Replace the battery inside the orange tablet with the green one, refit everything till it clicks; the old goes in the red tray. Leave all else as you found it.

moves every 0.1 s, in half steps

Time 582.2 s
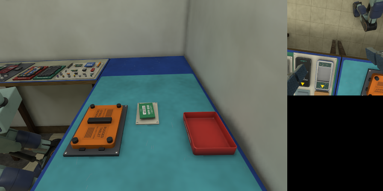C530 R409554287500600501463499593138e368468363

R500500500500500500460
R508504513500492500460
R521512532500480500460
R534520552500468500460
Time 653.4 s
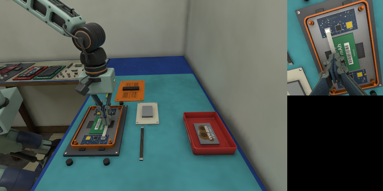C530 R463589363500600500400500502000e389475380

R500518500
R500518500
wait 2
R500496500
R503476499500500500512
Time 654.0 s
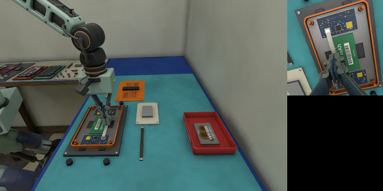C530 R463589363500600500400500502000e389475380

R518462491
R534464479
R557482465
R573494456
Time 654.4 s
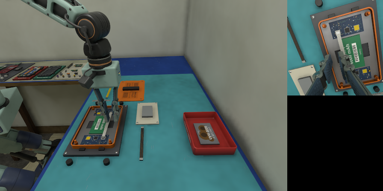C530 R470583359500600500400500502018e392477378

R578500451
R578502453
R575508454
R567516460
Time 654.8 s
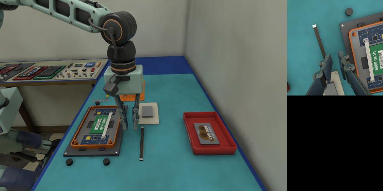C530 R487583348499600501400499502018e406492372

R546526473
R525534487499502497500
R509524497
hold
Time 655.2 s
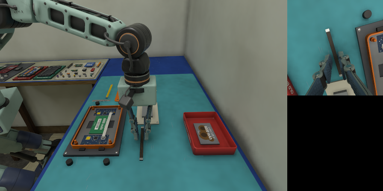C530 R494589344500600500400500503018e412500369

hold
hold
R501510498500498500500
R501518498
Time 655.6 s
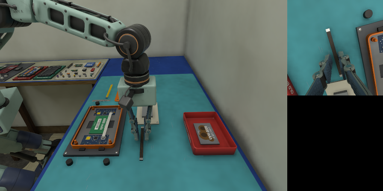C530 R494590344500600500400500503018e412500369

R501520498
R500516500
R500512500
R500508500
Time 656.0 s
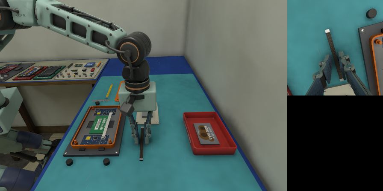C530 R494594344500600500400500503018e412501369

hold
R500504500500500500482
hold
hold
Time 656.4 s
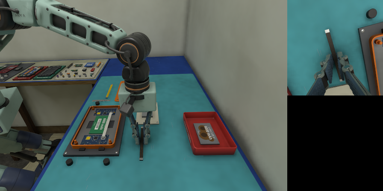C530 R494594344500600500400500502013e412501369

hold
hold
hold
R500494500
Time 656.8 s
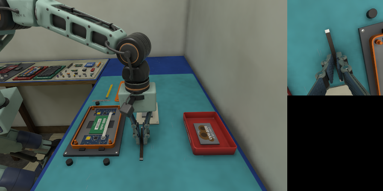C530 R494594344500600500400500502009e412501369

R500478500
R494460505e492484512
R482448509e483468516
R461456519
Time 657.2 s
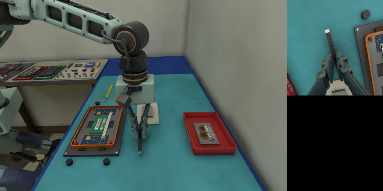C530 R493588344501600500400501502009e410497371

R433476534
R417492543
R412496546
R410500545
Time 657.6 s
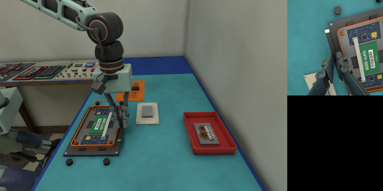C530 R476583353501600500400501502009e396481377

R410502545
R420508540
R440520532
R462528520
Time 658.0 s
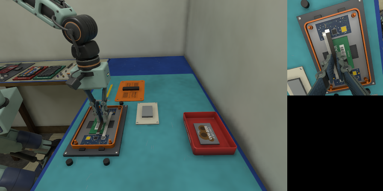C530 R460584361501600500400501502009e384472381

R485526508
R497518501
R500512500
R500506500
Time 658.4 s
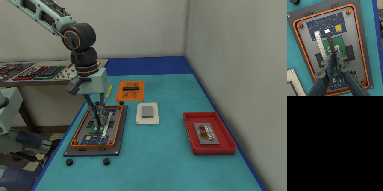C530 R457589363500600500400500502009e384472381

hold
hold
R500502500500500500510
R500502500500500500505
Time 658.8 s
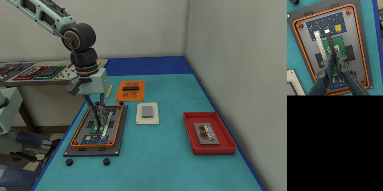C530 R457589363500600500400500502011e384472381

hold
hold
R500498500
R500490500
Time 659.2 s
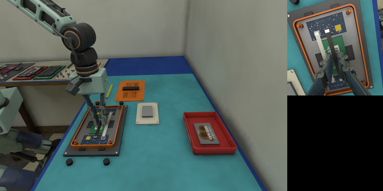C530 R457589363500600500400500502014e384472381

R500488500
hold
hold
R500498500500500500486
hold
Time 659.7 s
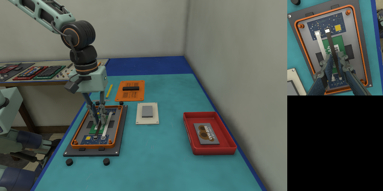C530 R457588363500600500400500502014e384472381

hold
hold
R500502500
R500510500
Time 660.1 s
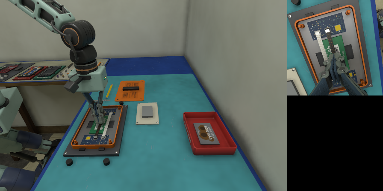C530 R457588363500600500400500502000e384472381

R500520500
R500520500
R500518500
R500518500
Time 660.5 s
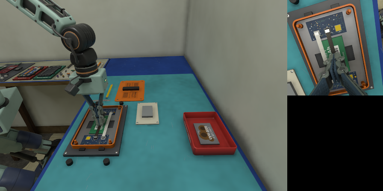C530 R457590363501600500400501502000e385472381

hold
hold
R500496500
R501474504499500502512
R498460527
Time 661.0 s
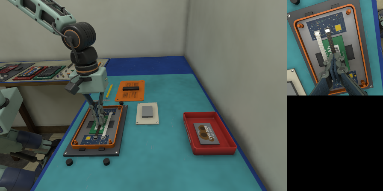C530 R457587364500600500400500502000e383472381

R496464553
R495482582
R494496599
R492500606
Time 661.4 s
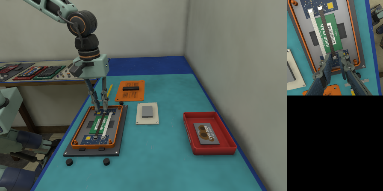C530 R456583380500600499400500502018e379469386

R492500606
R493500609
R494500605
R494500607
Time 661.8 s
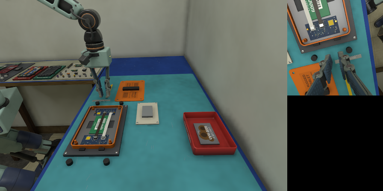C530 R454583403500600499400500502018e378469394

R492502606
R493504605502500501500
R493510596
R495526570
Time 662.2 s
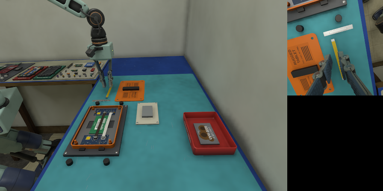C530 R452584426500600499400500502018e380471401

R498538541503500499500
R500528515
R499510502
hold
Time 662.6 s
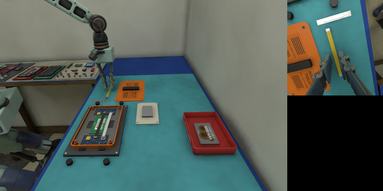C530 R452589431500600500400500502018e382473404

hold
R501510498e501502509
R499520497
R499522497
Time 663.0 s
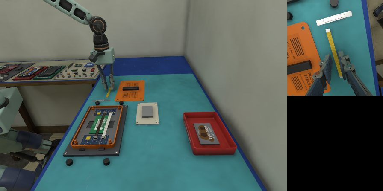C530 R452591431500600500400500503018e383473405

R501516498
R500512500
R499508502
hold
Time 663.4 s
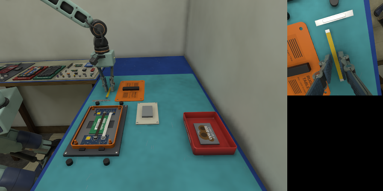C530 R452593431500600500400500502018e384474405

R500504500500500500482
hold
R500504500
hold
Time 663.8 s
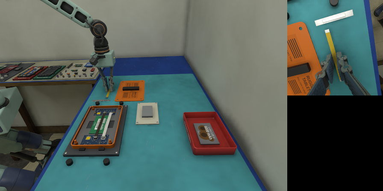C530 R452594431500600500400500503009e384474405

hold
hold
R500494500
R500480500
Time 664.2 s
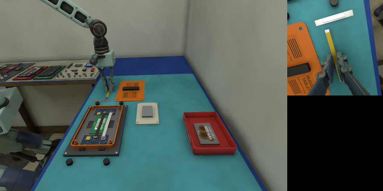C530 R452593431500600500400500502009e384474405

R499462491
R499448477
R498454451
R500476420
